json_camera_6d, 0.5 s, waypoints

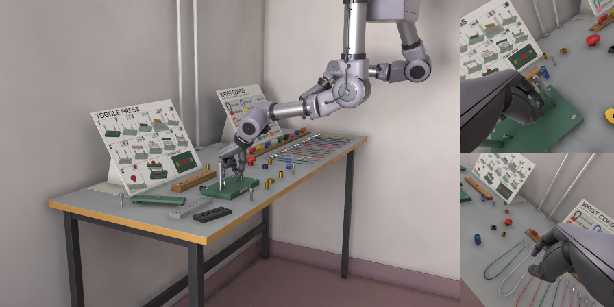R 325 -154 2036, -3 99 9, -97 -6 25, 7, tips 15 31 124, 22 62 126, 5 43 74, -11 40 66, -27 37 59. L 23 67 1674, 12 93 35, 76 14 -63, 0, tips 15 -37 124, 21 -54 125, 5 -44 69, -12 -41 61, -27 -38 55. Base. Camera 496, 0 -97 -23
{"right": {"position": [0.325, -0.154, 2.036], "rotation": [-0.256, 0.083, -0.963, -0.966, -0.057, 0.252], "gripper": 0.007, "thumb": [0.015, 0.031, 0.124], "index": [0.022, 0.062, 0.126], "middle": [0.005, 0.043, 0.074], "ring": [-0.011, 0.040, 0.066], "little": [-0.027, 0.037, 0.059]}, "left": {"position": [0.023, 0.067, 1.674], "rotation": [0.637, -0.345, 0.690, 0.762, 0.144, -0.631], "gripper": 0.000, "thumb": [0.015, -0.037, 0.124], "index": [0.021, -0.054, 0.125], "middle": [0.005, -0.044, 0.069], "ring": [-0.012, -0.041, 0.061], "little": [-0.027, -0.038, 0.055]}, "base": [0.000, 0.000, 0.000]}

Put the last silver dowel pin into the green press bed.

{"right": {"position": [0.325, -0.155, 2.036], "rotation": [-0.255, 0.081, -0.964, -0.966, -0.056, 0.251], "gripper": 0.007, "thumb": [0.015, 0.031, 0.124], "index": [0.021, 0.062, 0.125], "middle": [0.005, 0.043, 0.074], "ring": [-0.011, 0.040, 0.065], "little": [-0.027, 0.037, 0.059]}, "left": {"position": [0.024, 0.069, 1.675], "rotation": [0.637, -0.344, 0.690, 0.762, 0.144, -0.632], "gripper": 0.000, "thumb": [0.015, -0.041, 0.123], "index": [0.020, -0.050, 0.124], "middle": [0.005, -0.044, 0.069], "ring": [-0.011, -0.041, 0.061], "little": [-0.027, -0.039, 0.055]}, "base": [0.000, 0.000, 0.000]}
